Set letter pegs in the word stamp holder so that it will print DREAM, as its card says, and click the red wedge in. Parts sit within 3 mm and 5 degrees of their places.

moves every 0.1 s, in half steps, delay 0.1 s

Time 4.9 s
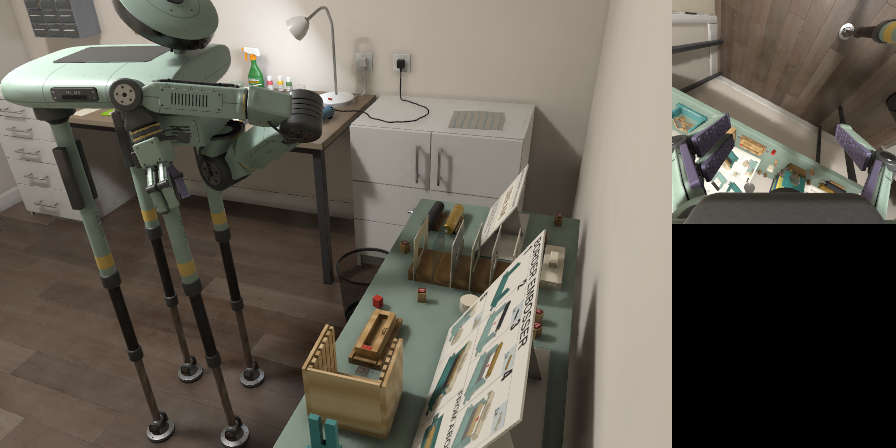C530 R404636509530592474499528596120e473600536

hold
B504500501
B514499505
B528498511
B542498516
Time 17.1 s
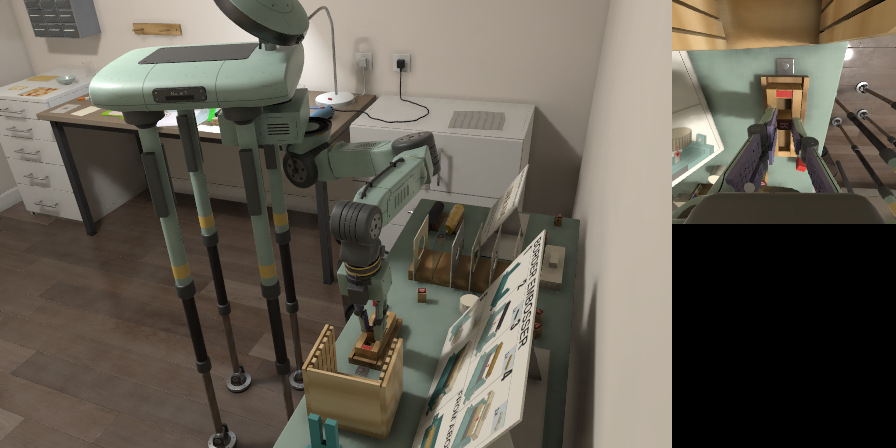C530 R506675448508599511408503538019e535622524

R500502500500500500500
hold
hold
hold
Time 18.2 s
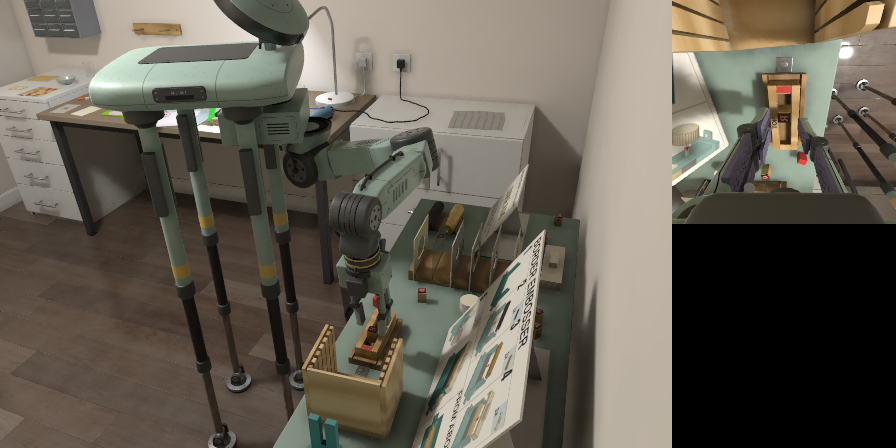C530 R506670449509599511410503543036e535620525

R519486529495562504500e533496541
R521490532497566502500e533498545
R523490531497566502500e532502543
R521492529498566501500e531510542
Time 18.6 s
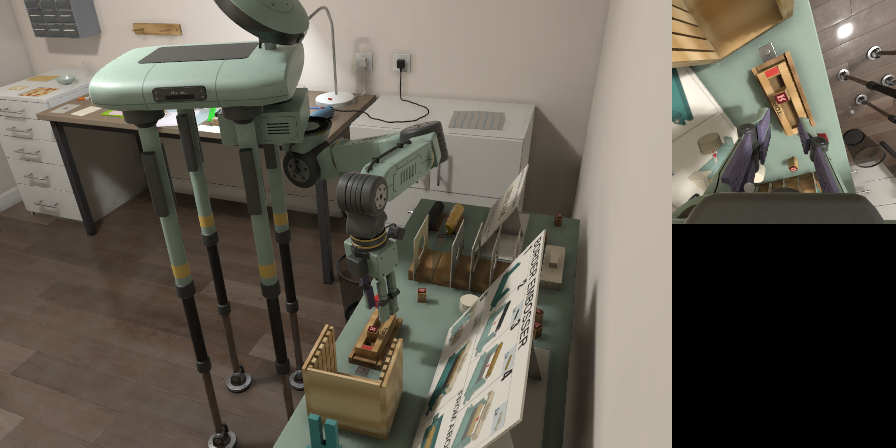C530 R509667453510599504430504572036e541619533

R521492529498566501500e527508540
R523492531499568498500
R524490529500568497500
R523492528503566498500
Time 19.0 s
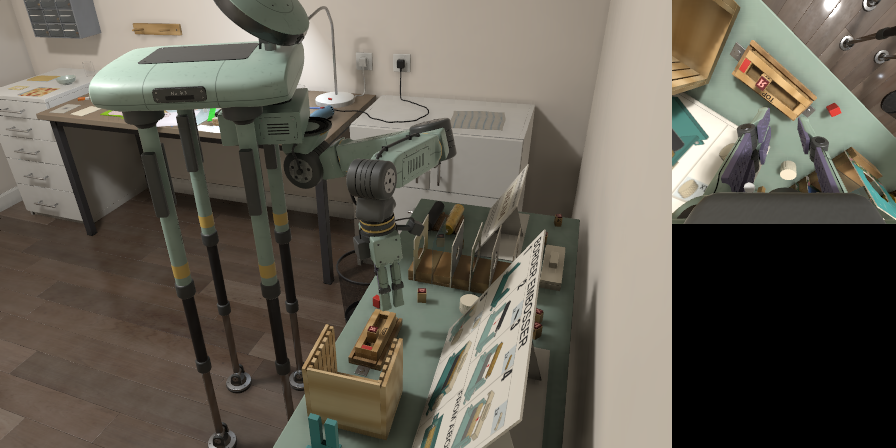C530 R515665460509600497477505597036e548621542

R520494527504566499500e519510533
R521494529504568499500e518510531
R523494528504566499500e515506531
R523498528506568498500e510488537
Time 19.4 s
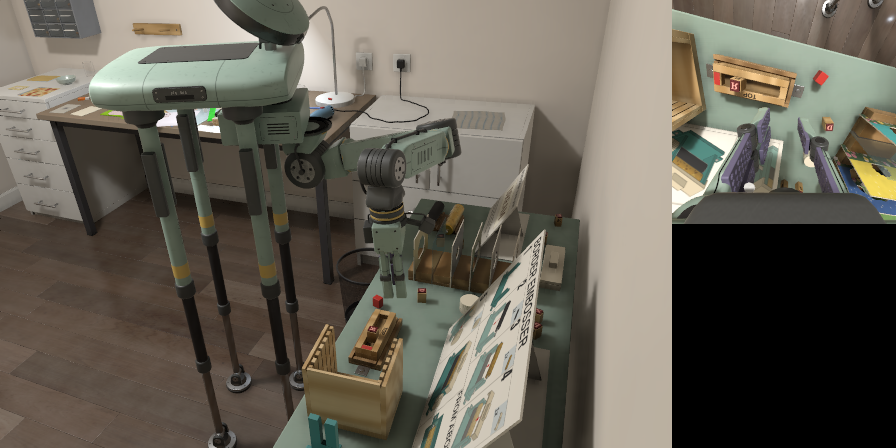C530 R519663466509599494523503597036e552623549

R523500528507566500500e508486534
R523500528507566500500e510502527
R523502528508566501500e511510522
R524504529510566500500e506492528
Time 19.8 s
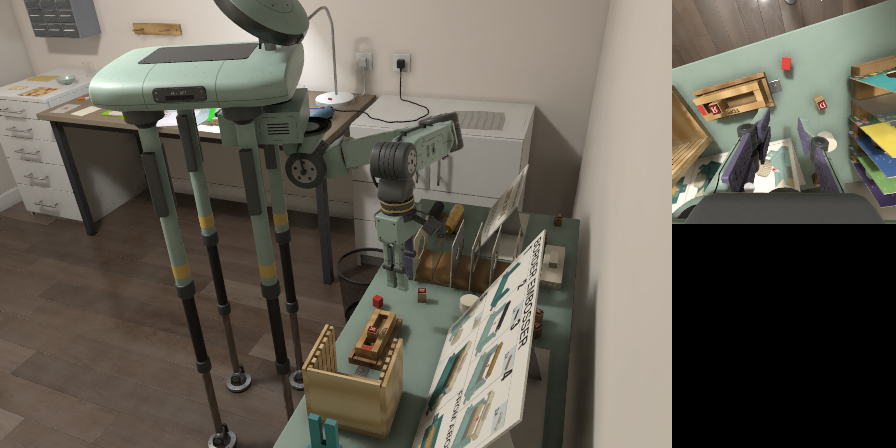C530 R524663472507600495566499576036e554623556

R524506529511566502500e505490526
R524508529512564503500e507506520
R527510530512566506500e510520517
R527512530511566504500e507508520
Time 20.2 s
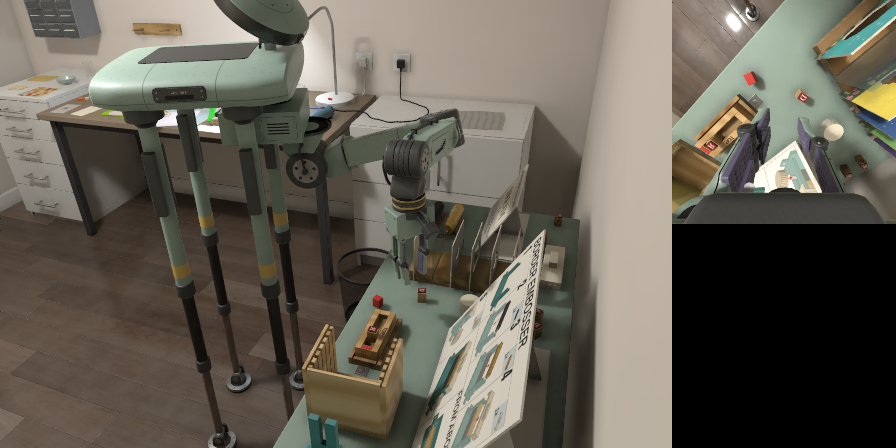C530 R529664478504600500592496538036e556623561

R524516529509564506500e505494526
R519528523509552506500e505502516
R514540515506534505500
R508542507504518502500
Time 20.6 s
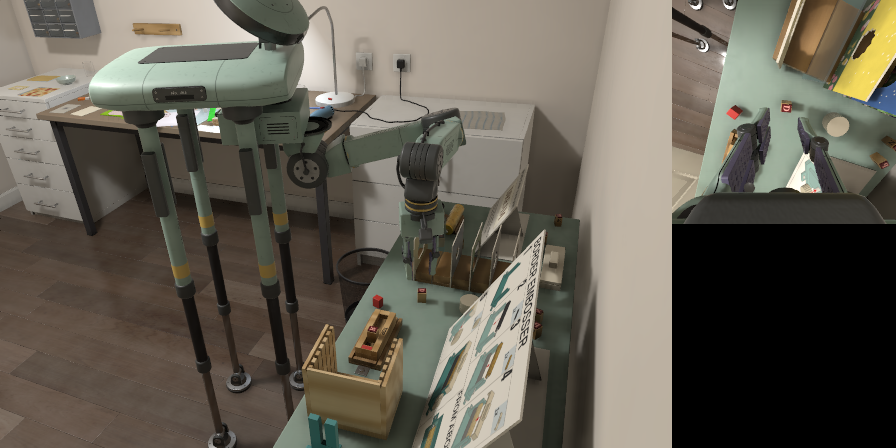C530 R534668484501600506600499495036e557624565

R502536503
R498522501
hold
R500500500
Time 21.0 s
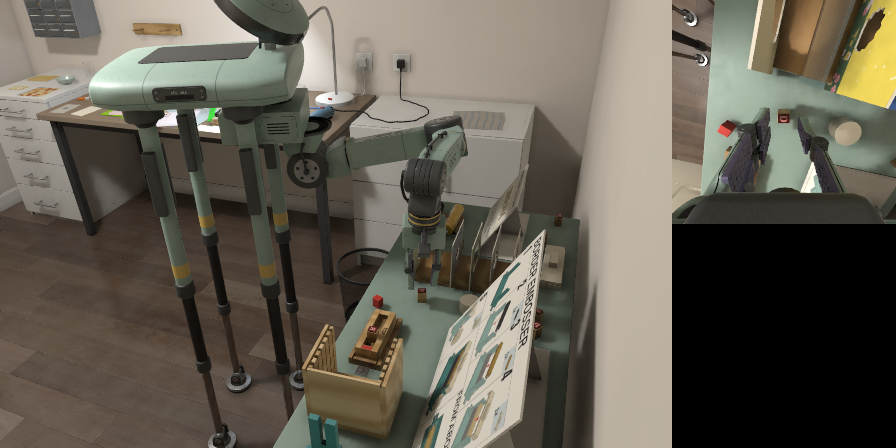C530 R535675484501600507599500487036e558629566

hold
hold
R499508498500498500500
R499516498
R499524498500498500500
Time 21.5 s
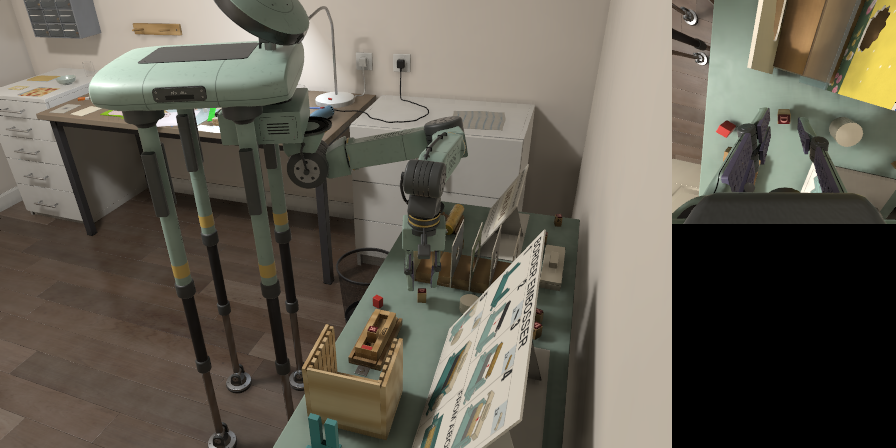C530 R534676484501600507599500488036e558629566

R502524499500498500500e502508503
R500522500e502508503
R500516500e501504502
R500510500
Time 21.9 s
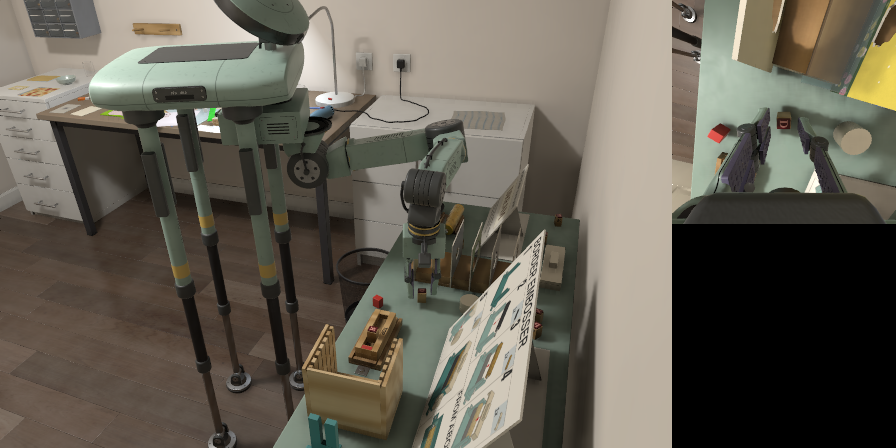C530 R534681484501600507599500489036e559631566

hold
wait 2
R500500500500500500479
hold
hold
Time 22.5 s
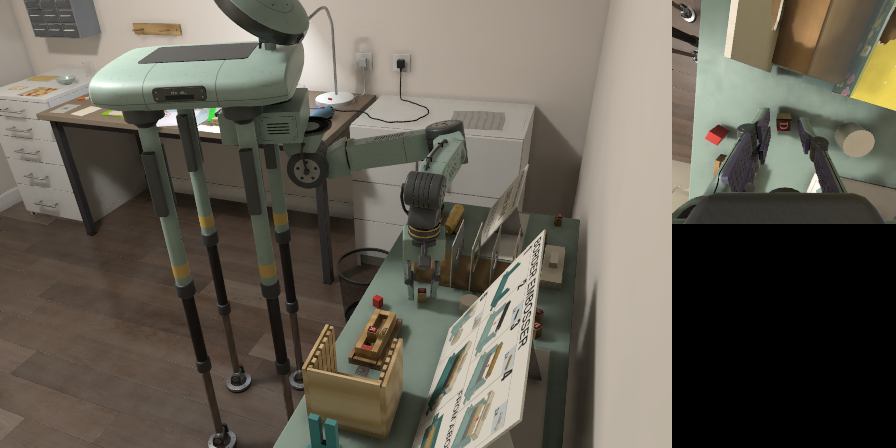C530 R535682484501600507599500489036e559631566

hold
hold
hold
hold
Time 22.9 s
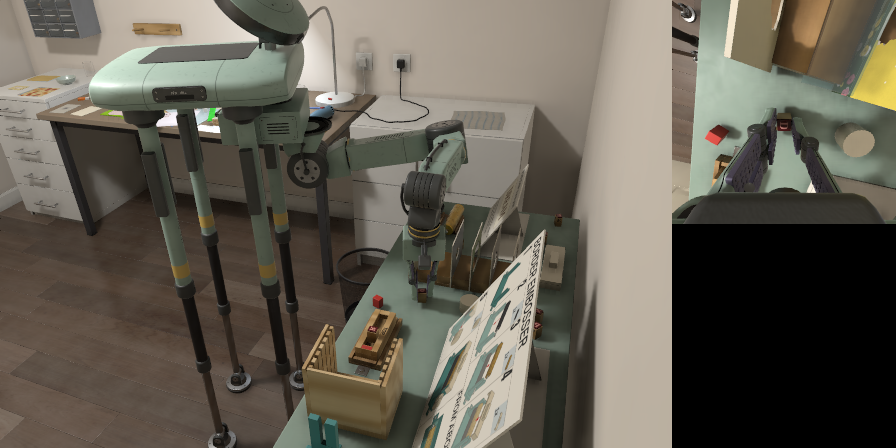C530 R535682484501600507599500489019e559631566

R500500500500500500494
hold
hold
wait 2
R500486500
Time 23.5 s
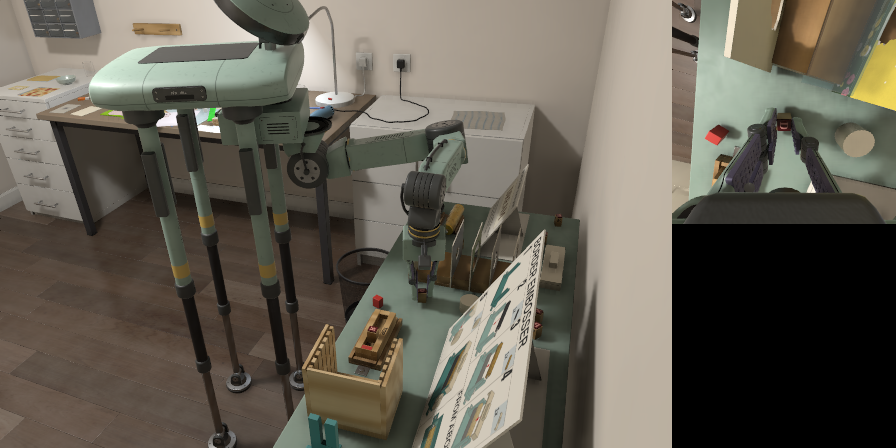C530 R535682484501600507599500489019e559631566

R500470500
R500448500
R499438498500498500500e492466499
R498436497499494498500e490464497
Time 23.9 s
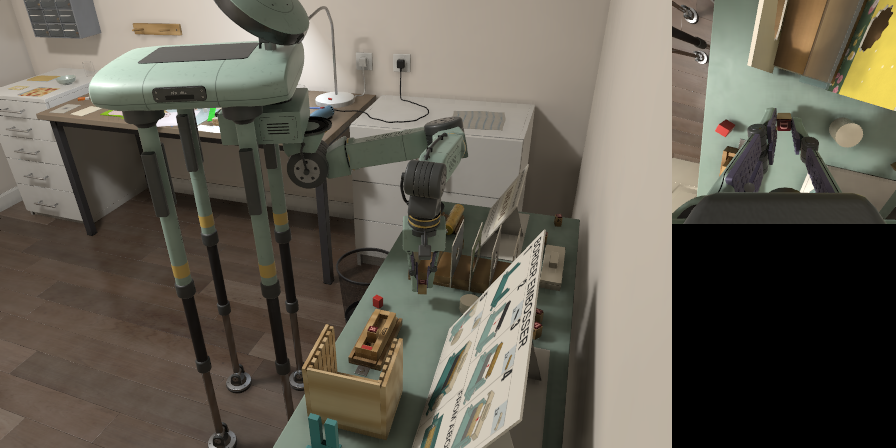C530 R535674484501600507599500489019e559629566

R494440492496488498500e489464496
R490454480491472494500e490470493
R486472471485454494500e490472493
R481486464481444491500e490474493
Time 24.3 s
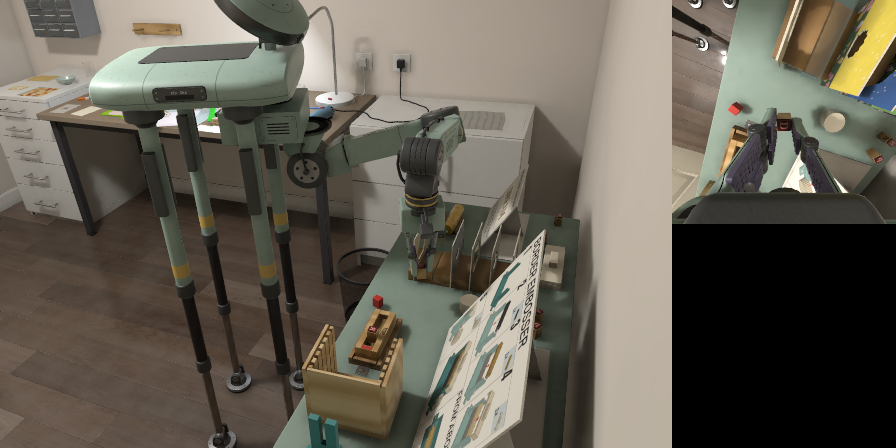C530 R533663481503600503600497504019e556622565

R480490463480440493500e491476494
R480490463479440495500e491480494
R480492463479440498500e490480493
R480494463478440501500e493488490
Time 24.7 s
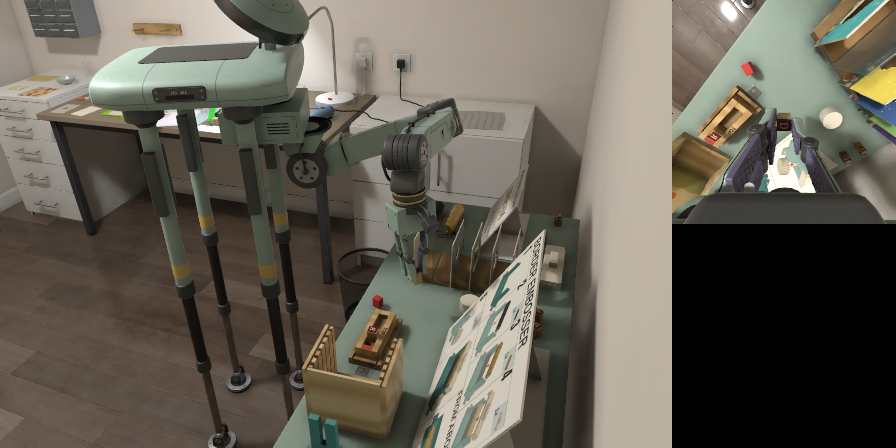C530 R529661474508599491589497545019e554617563

R478496464480438503500e500512480
R478496464480436507500e501516477
R479500465484438509500
R479498465486438511500
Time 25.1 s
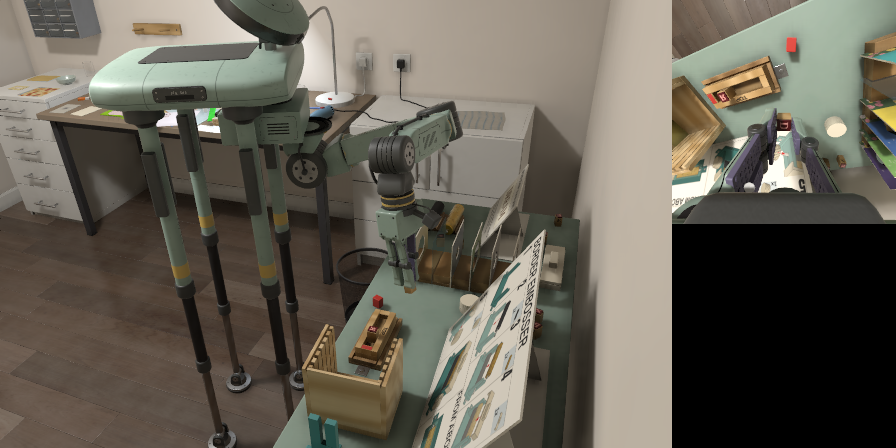C530 R525661466511598482562507578019e553617559

R478500467487438512500
R480502470488438514500
R479504471491438514500e493516468
R476502471492436516500e493518463
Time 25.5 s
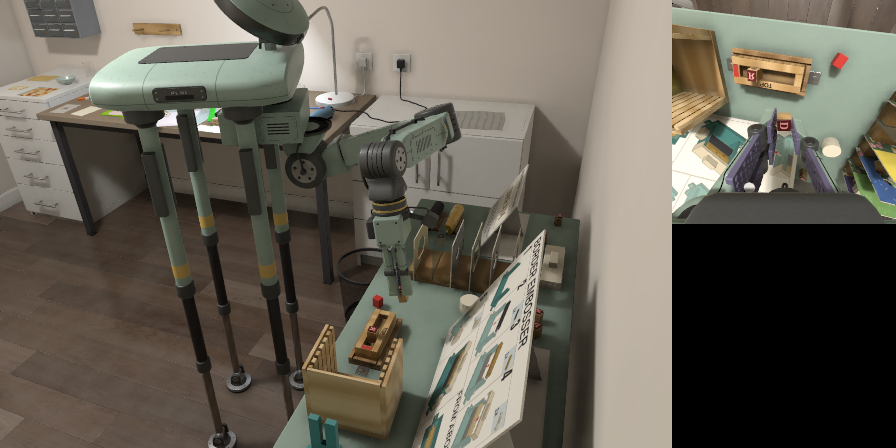C530 R520661460511597479521518596019e551617554

R476502471495438516500e488508464
R477500472497438517500e485496469
R477500475499440518500e483496467
R474500475499438518500e482494469
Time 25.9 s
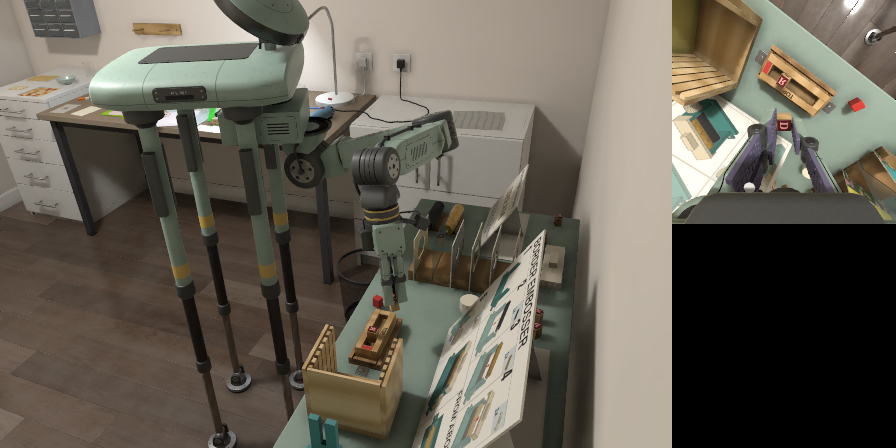C530 R516661454509598481476521595019e549618547

R472498476501438519500e479492465
R473496477505438516500e475492463
R473496477507438517500e474494462
R473500477509438516500e474496462
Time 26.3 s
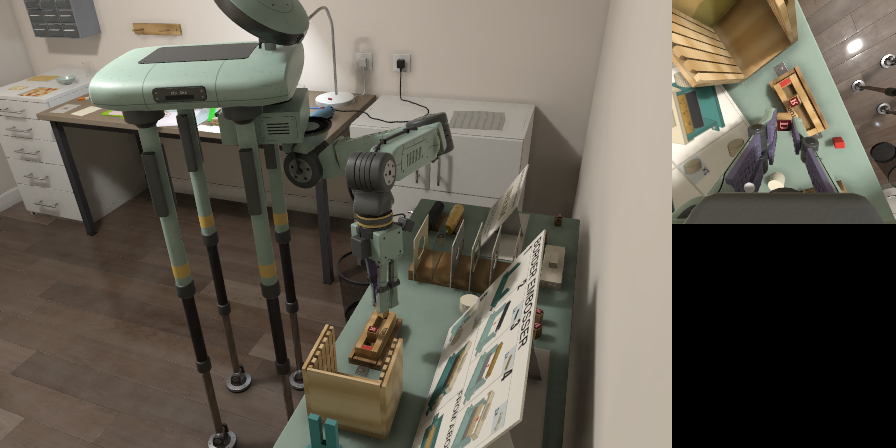C530 R510660449504599486436514575019e545617540

R473502477509440516500e475498463
R477512482507448512500e480502470
R482524486507460510500e487508480
R490532493505476506500
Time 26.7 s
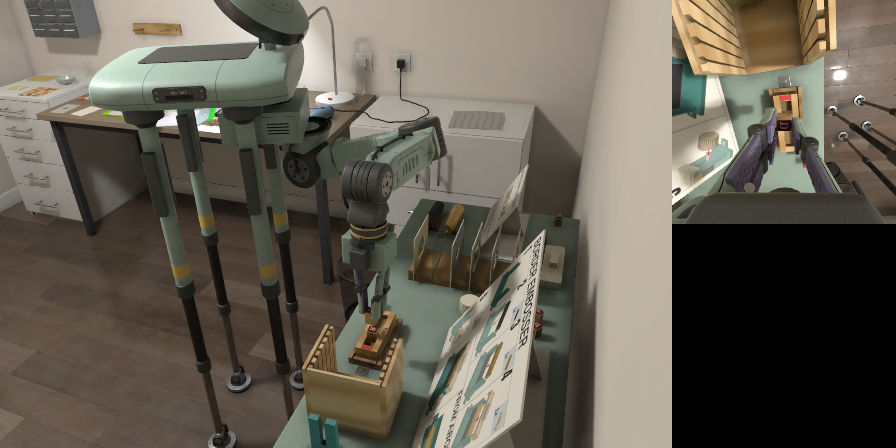C530 R505662445499600492411502545019e540617533

R498532497
R500522500
hold
hold
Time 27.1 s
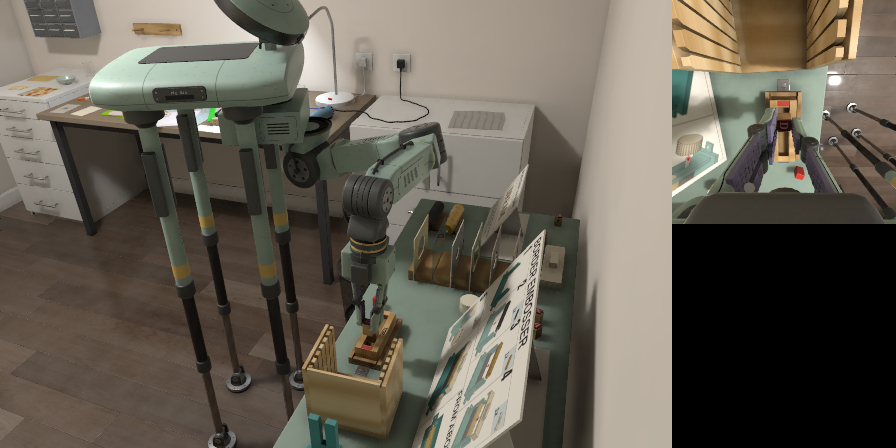C530 R504667444497600494408500539019e540619531

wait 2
R503506500
R503514500
R503522500500498500500
R500526500
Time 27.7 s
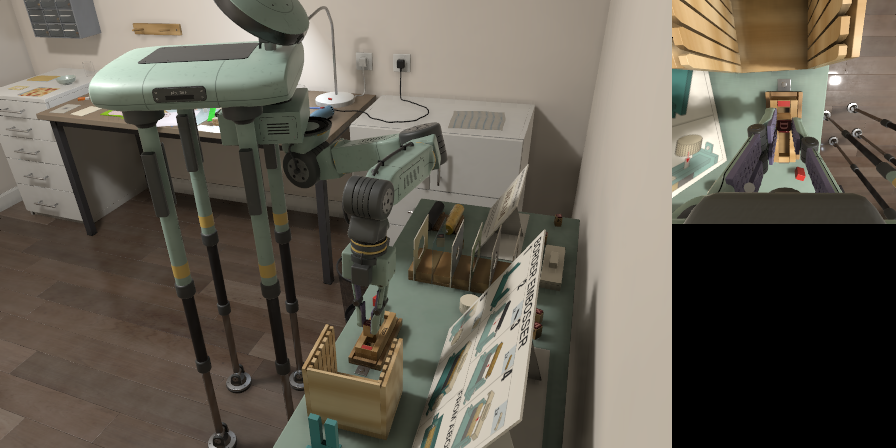C530 R505668444497600494408500539019e540620531

R500522500
R500518500
R500516500
R500514500
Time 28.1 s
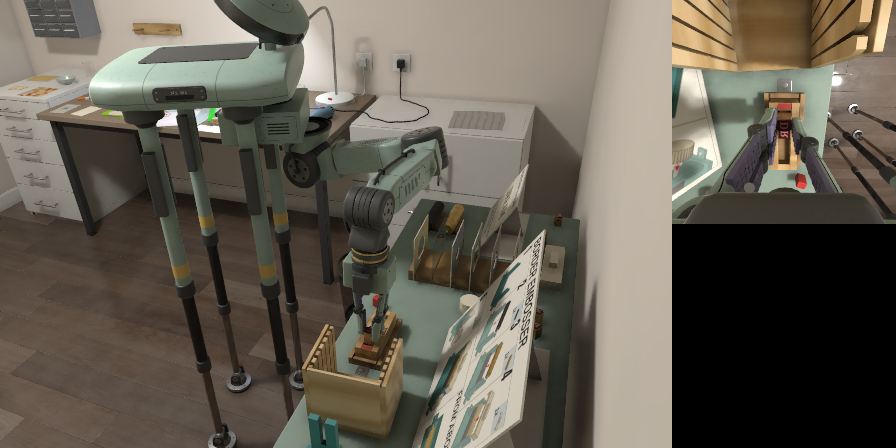C530 R505673444497600494407500538019e541622531

R500512500
R500510500e501500502
Re500494503
hold
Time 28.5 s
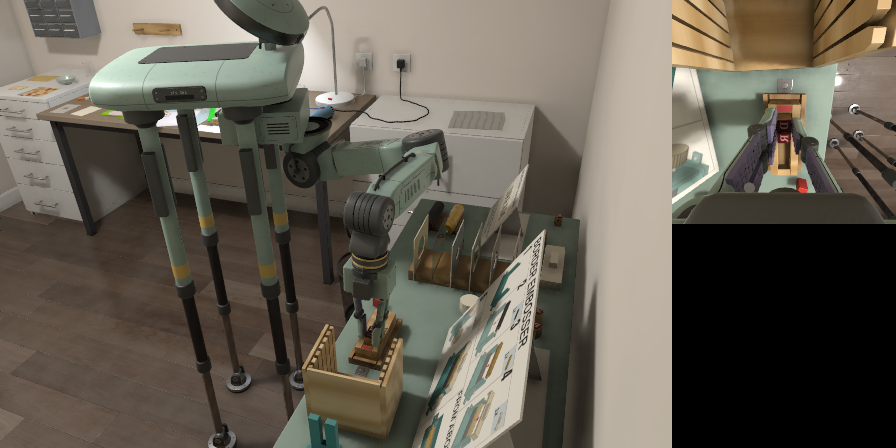C530 R505676444497600494407500538019e541623531

hold
R500502500500500500511
hold
hold
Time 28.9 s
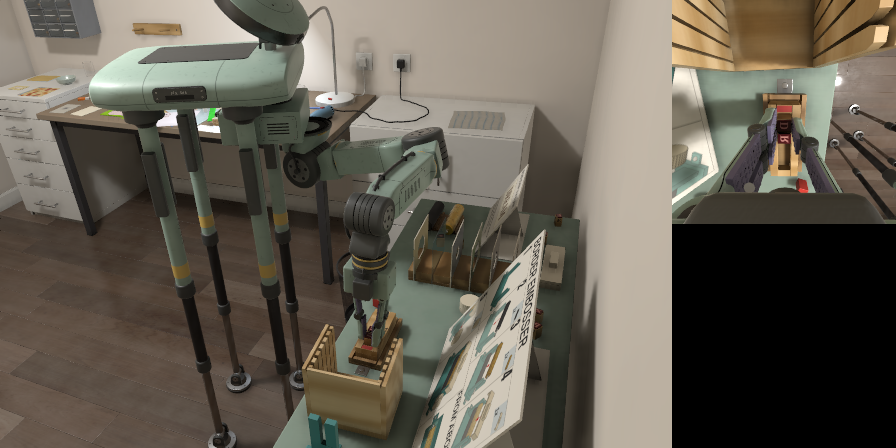C530 R505676444497600494407500538019e541623531

hold
hold
hold
R500484500500500500506
R502468503499502498500
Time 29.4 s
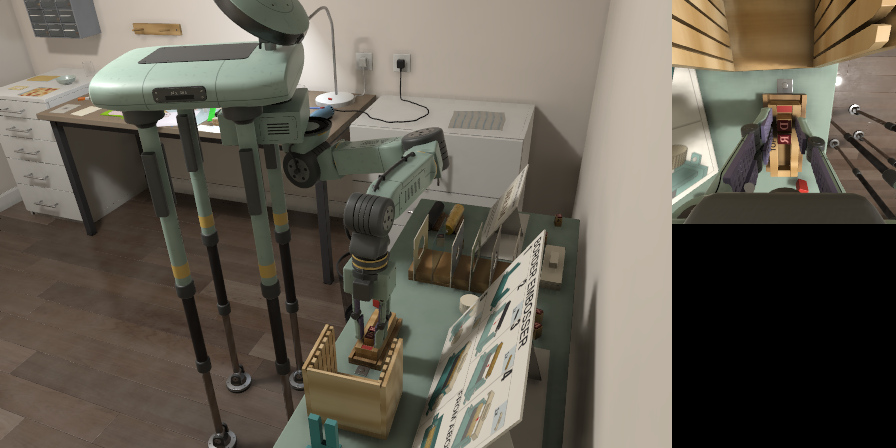C530 R505676444497600494407500538030e541623531

R514454519488502494500
R533448541476504485500
R553444568462504476500e560482618
R566442586452506469500e566492650
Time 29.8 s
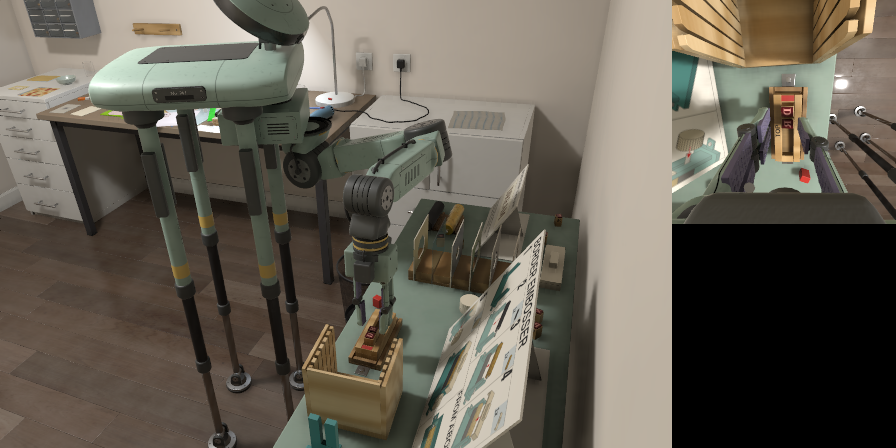C530 R508668448502599486408507539036e544618538

R571448596452508469500e558498669
R571450596457508469500e538498669
R572454601469506471500e523504662
R572458604481504474500e509512647
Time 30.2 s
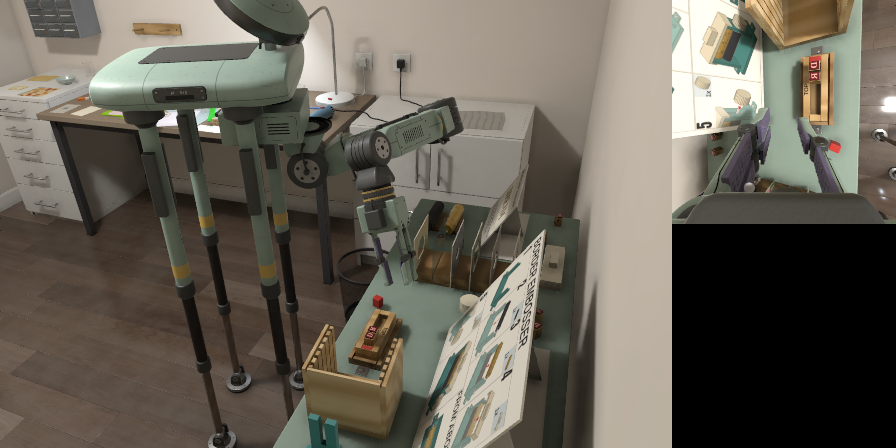C530 R521657467521586454415540536036e556617571

R573464605496504481500e498514636
R574468610505502484500e488514626
R574472610516502488500e481508609
R571476609525502494500e478506591
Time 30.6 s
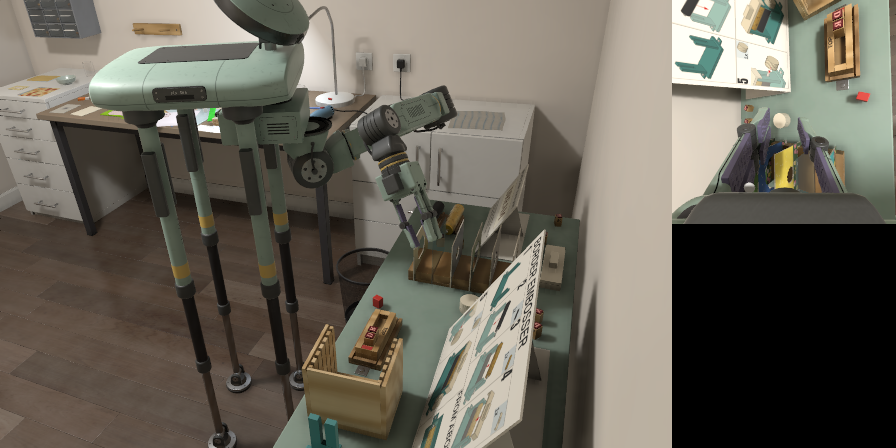C530 R536649488532578447424555534036e556620600

R572478611532504503500e476504575
R571482612537506510500e475500563
R569486610544510522500e475484546
R561494606548512531500e482482523
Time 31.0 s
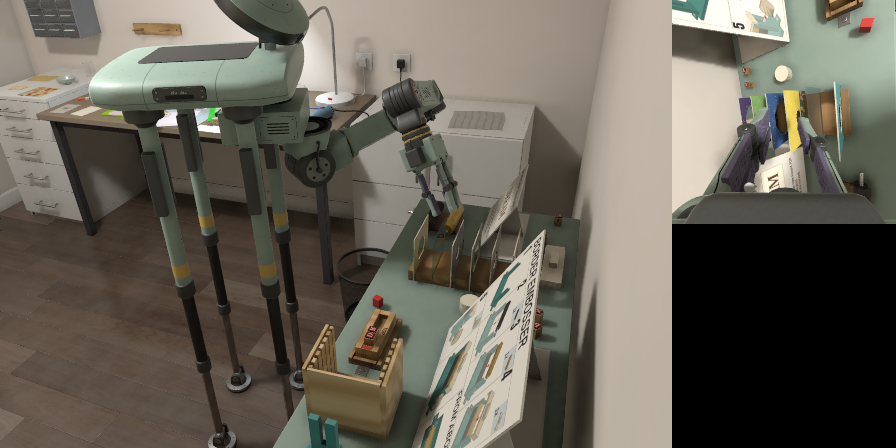C530 R550644511532587461425548546036e551622617

R552522594547514540500e495494506
R545558581543512541500e498498504
R532594556533508531500e493494510
R518612534520506517500e498514514
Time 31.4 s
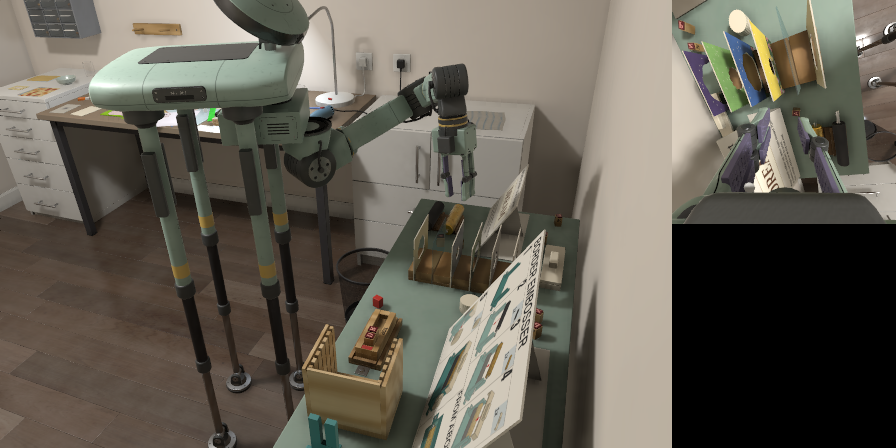C530 R562648531506599488423512563036e549620622

R506608515e504532512
R505590506502500503500e507538510
R501566502
R500546500
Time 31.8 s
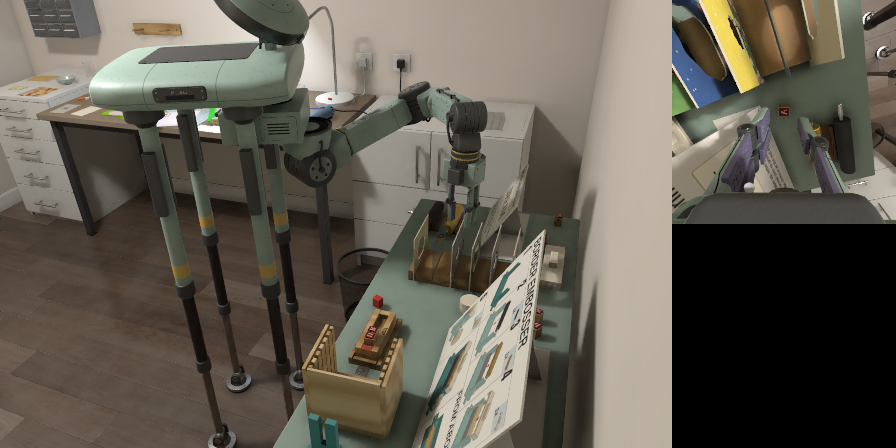C530 R564669535498600497424500565036e549625624

R499524498
hold
hold
hold
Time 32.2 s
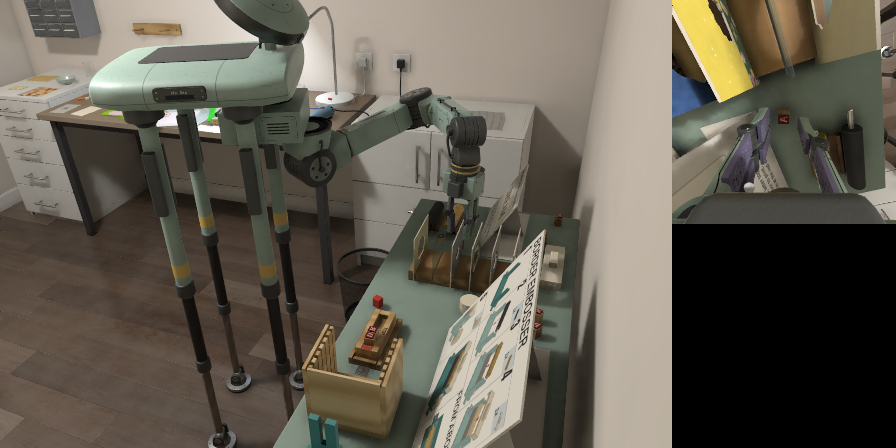C530 R564676535498600497424500565036e550628625

hold
R500506500
R501516502
R501524502
R500524500500498500500
